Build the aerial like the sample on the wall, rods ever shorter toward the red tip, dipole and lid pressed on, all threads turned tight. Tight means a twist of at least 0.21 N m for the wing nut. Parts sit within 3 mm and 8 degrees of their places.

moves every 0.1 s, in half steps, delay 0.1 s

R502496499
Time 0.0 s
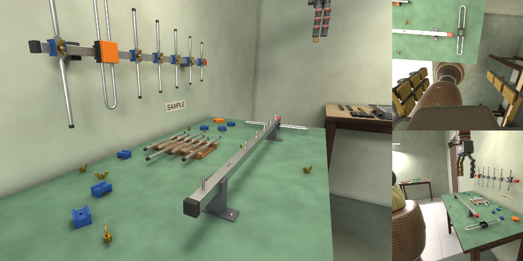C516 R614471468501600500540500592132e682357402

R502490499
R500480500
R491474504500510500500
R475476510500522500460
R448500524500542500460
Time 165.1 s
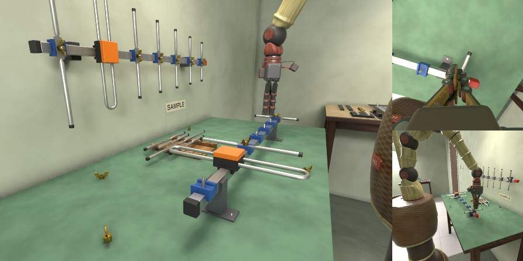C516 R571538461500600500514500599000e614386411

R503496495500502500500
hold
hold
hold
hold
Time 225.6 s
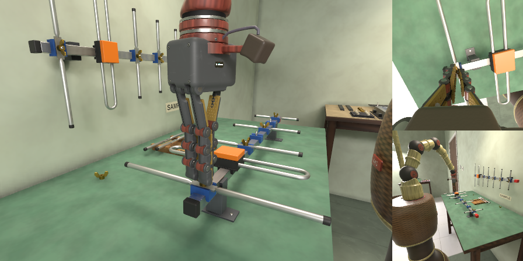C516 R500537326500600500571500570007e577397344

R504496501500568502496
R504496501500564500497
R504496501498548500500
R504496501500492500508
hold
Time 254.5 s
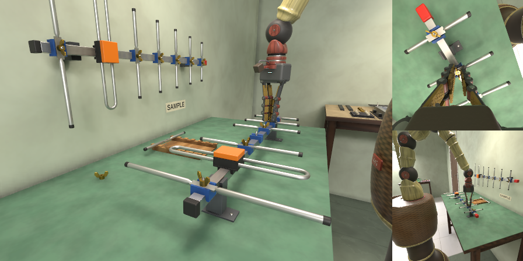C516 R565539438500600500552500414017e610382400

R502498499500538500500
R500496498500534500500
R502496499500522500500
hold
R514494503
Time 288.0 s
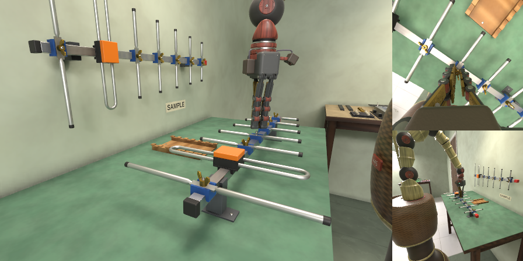C516 R541534395500600500485500599009e602381378

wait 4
R502498500
R502502500500506500500
R502506500500514500500
R502506500500524500500
R502504500500534500500
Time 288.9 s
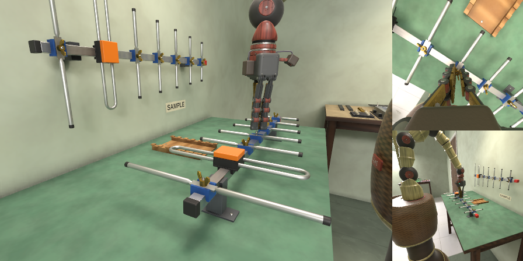C516 R541535395500600500490500600009e601382378

R502502500500538500500
R504500499500538500500
R506498501500540502500
R505500503500540502500
R503502503500534500500
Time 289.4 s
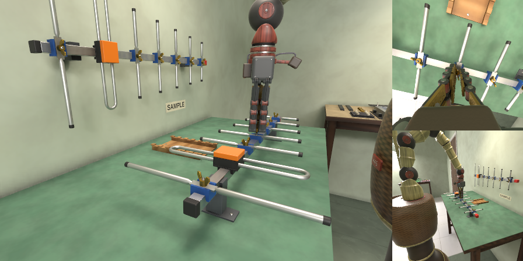C516 R541537395500600500524500597009e601382378

R502506500500528498500
R502510499500524500500
R502506499500518502500
hold
hold
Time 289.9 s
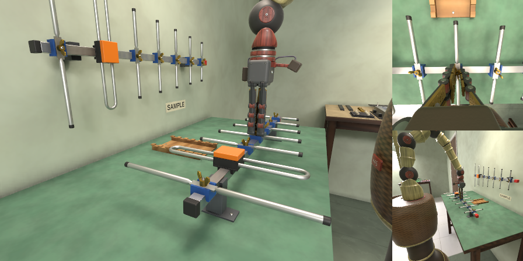C516 R541539395500600501548500588009e600383378

R502498499498508500500
R502498500498546500500
R502498500498588500500
R502498500500608502500
R502498500500612502511
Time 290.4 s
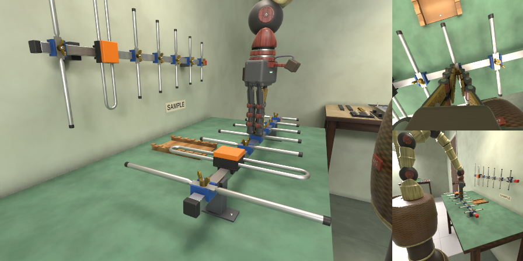C516 R541539395500600500574499567009e599383378

R500498500498614501500
R500498500498606501500
R502498500500568502500
R503496503
R505492512500504500500
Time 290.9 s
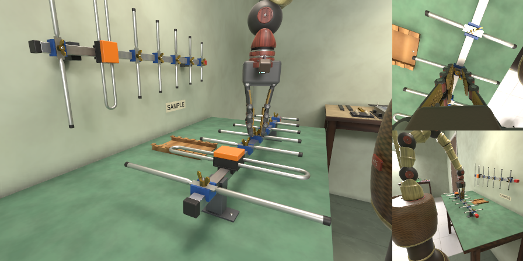C516 R540539395500600500599500483020e599384378

R507490522
R507488531
R506488533
R504490524
R504494516
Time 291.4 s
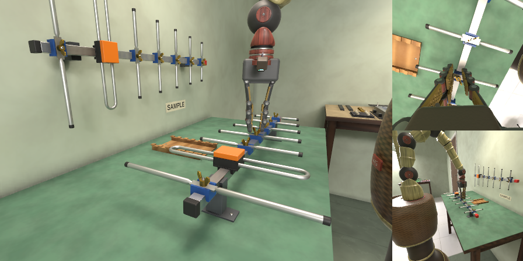C516 R541537401500600500598500481020e600383381

R504496507
hold
R504496501500500500480
hold
R502498499
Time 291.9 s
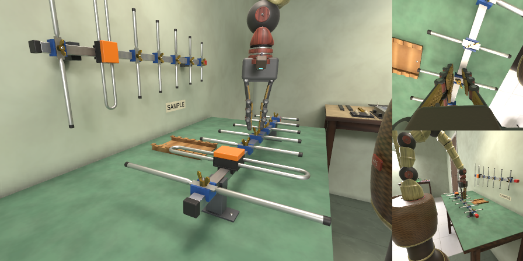C516 R541537403500600500598500481020e601383382

hold
hold
hold
hold
hold
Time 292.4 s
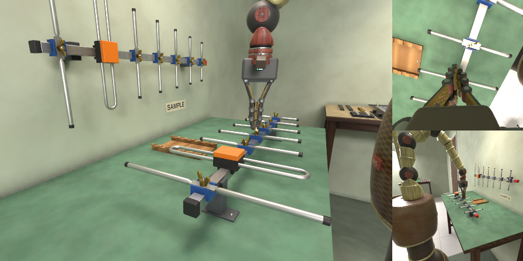C516 R541537402500600500598500481000e601383382

hold
hold
R514498502500494500500
R525500500500488500500
R532500488500478500500
